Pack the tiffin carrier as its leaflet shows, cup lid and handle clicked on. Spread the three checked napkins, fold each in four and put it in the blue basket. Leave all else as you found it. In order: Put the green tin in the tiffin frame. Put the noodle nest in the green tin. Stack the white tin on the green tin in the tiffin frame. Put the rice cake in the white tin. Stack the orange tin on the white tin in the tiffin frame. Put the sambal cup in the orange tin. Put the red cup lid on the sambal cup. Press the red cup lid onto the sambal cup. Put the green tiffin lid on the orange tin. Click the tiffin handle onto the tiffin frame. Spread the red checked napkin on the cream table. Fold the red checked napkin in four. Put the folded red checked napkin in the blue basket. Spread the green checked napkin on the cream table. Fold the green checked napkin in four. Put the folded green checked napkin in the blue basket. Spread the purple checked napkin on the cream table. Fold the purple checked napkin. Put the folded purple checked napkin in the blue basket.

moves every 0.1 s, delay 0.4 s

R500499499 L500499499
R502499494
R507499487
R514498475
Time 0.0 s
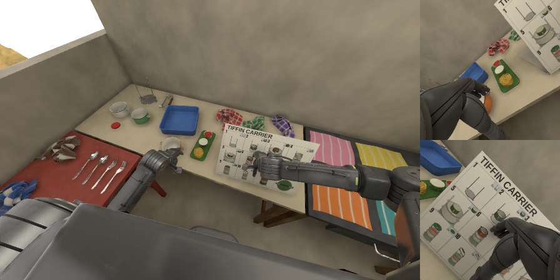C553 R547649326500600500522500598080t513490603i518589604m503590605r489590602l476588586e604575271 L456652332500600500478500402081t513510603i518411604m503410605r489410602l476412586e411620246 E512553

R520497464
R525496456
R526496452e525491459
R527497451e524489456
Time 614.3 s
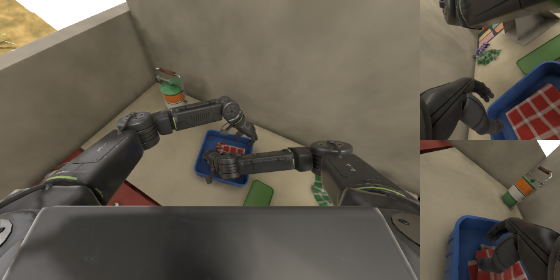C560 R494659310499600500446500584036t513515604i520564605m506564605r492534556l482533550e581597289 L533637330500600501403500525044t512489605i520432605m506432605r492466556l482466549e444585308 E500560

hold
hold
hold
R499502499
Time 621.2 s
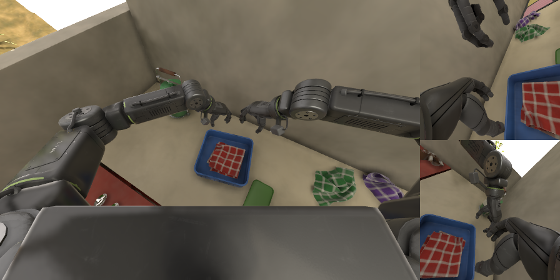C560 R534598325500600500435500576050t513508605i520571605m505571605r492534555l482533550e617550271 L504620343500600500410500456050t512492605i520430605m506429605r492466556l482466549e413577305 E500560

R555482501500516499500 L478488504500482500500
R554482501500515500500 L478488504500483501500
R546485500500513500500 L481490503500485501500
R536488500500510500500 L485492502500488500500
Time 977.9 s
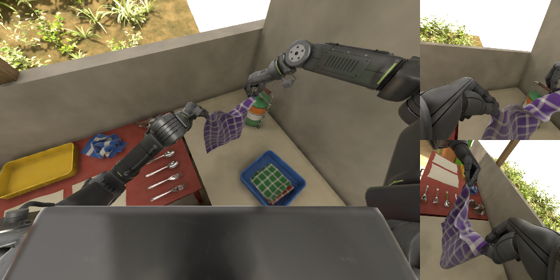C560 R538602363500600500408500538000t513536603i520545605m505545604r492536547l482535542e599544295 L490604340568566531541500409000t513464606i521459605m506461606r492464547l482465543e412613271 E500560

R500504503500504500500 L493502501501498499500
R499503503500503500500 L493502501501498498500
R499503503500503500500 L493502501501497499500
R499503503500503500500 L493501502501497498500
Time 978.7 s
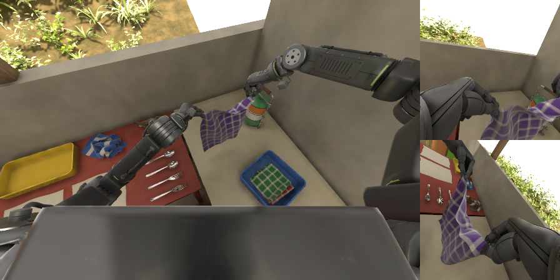C560 R538605366500600500411500545000t513536603i520545605m505545604r492536547l482535542e598545296 L485605342569563535546500411000t513465606i521459605m506461606r492464547l482465543e410614267 E500560

R500503503 L493502501501498499500
R500503503500503500500 L493501502501498498500
R500504503500503499500 L493501502501497498500
R499504503500504499500 L493502502501497498500
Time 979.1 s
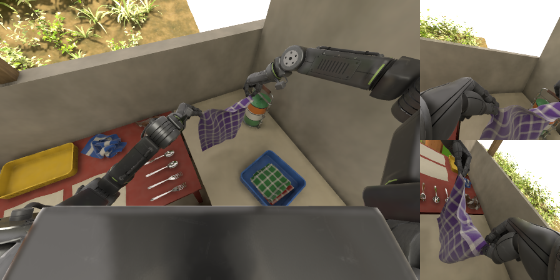C560 R538607368500600500413500549000t513536603i520545605m505545604r492536547l482535542e597544297 L483606343569562538548500412000t513465606i521459605m506461606r492464547l482465543e409614265 E500560

R499504504500504500500 L493502501
R499503504500504500500 L493502501501498499500e495498498
R500502502 L495501501501498499500
hold
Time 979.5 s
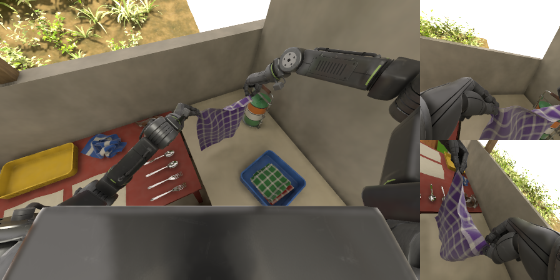C560 R538608369500600500415500552000t513536603i520545605m505545604r492536547l482535542e596544298 L481606344569560540550500414000t513465606i521459605m506461606r492464547l482465543e408614264 E500560

R500500499
hold
hold
hold
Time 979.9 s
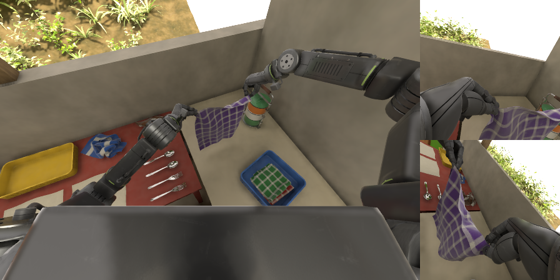C560 R538609371500600500417500556000t513536603i520545605m505545604r492536547l482535542e596545299 L479607345569559542552500415000t513465606i521459605m506461606r492464547l482465543e407614263 E500560

hold
hold
hold
hold
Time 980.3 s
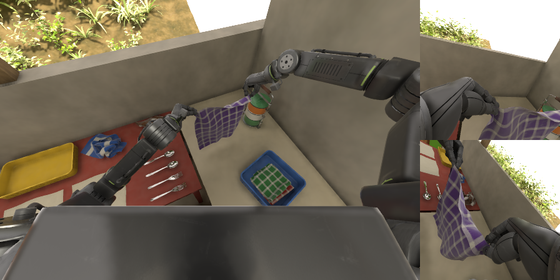C560 R538610371500600500417500556000t513536603i520545605m505545604r492536547l482535542e596545299 L479607345569559543553500415000t513465606i521459605m506461606r492464547l482465543e407614263 E500560

hold
hold
hold
hold
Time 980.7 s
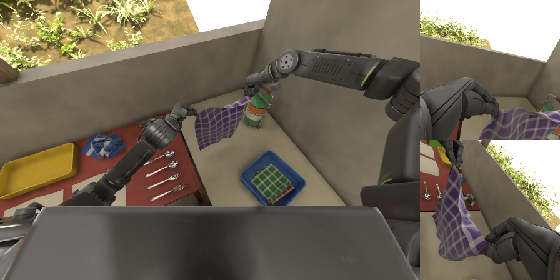C560 R538610371500600500417500556000t513536603i520545605m505545604r492536547l482535542e596545299 L479607345569559543553500415000t513465606i521459605m506461606r492464547l482465543e407614263 E500560

hold
hold
hold
hold
R499499499 L499499499
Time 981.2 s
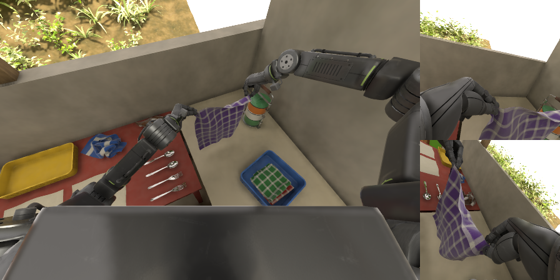C560 R538610371500600500417500556000t513536603i520545605m505545604r492536547l482535542e596545299 L479607345569559543553500415000t513465606i521459605m506461606r492464547l482465543e407614263 E500560

R498499501501501500500 L497499501
R497498503502502501500 L496498503
R497498505 L496498505
R496498505502502501500 L496497505
R496498505502502501500 L496497505501499500500
R496498505503502501500 L496497505
R497498505503502502500 L496497505
R497498505 L496497505500499499500
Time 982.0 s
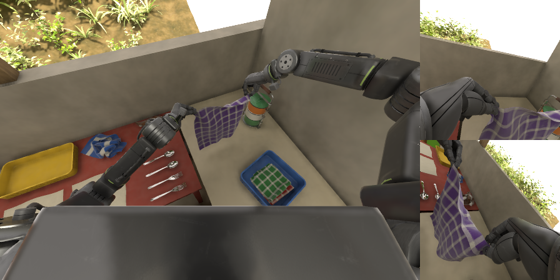C560 R537609372500600502418499557000t513536603i520545605m505545604r492536547l482535542e595545299 L478607346569559543553500415000t513465606i521459605m506461606r492464547l482465543e406613264 E500560

R497498505502502502500 L496498505
R497499504502502501500 L496498505
R497499504502502501500 L496498505
R497498504502502501500 L496497505
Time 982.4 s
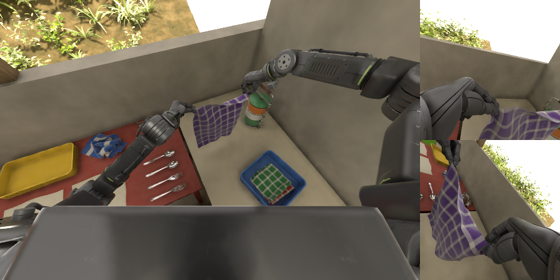C560 R536609375498600505420495559000t513536603i520545605m505545604r492536547l482535542e594545300 L477606349569558544553501415000t513465606i521459605m506461606r492464547l482465543e406613265 E500560

R496498505502502501500 L496497505500499500500
R496498505502502501500 L497497505
R496498505502502501500 L497498505
R497498505503502501500 L496498505501499500500
